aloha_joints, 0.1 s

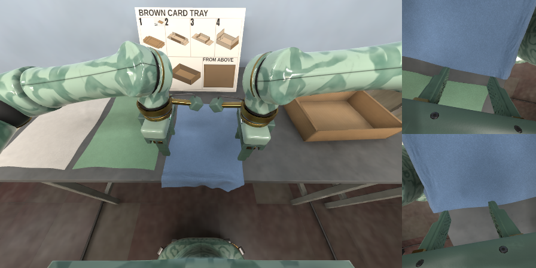R joints 121 36 -98 127 128 -100 33, 433 -114 68, -1 1 -100, 100 -6 -1, 62. L joints 103 31 -80 121 133 -123 39, 447 94 69, -1 0 -100, -100 7 1, 62. Torso joints 141. Base. Head 0 54. Camera 237 0 399, 58 0 -81, 0 -100 0
[1.806, 0.541, -1.388, 2.119, 2.320, -2.149, 0.679, 0.57, 2.114, 0.628, -1.717, 2.210, 2.231, -1.738, 0.581, 0.56, 0.141, 0.000, 0.000, 0.000, -0.001, 0.949]

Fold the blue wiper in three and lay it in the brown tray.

[1.804, 0.520, -1.384, 2.065, 2.310, -2.155, 0.648, 0.57, 2.106, 0.639, -1.715, 2.167, 2.233, -1.751, 0.536, 0.56, 0.141, 0.000, 0.000, 0.000, -0.001, 0.949]
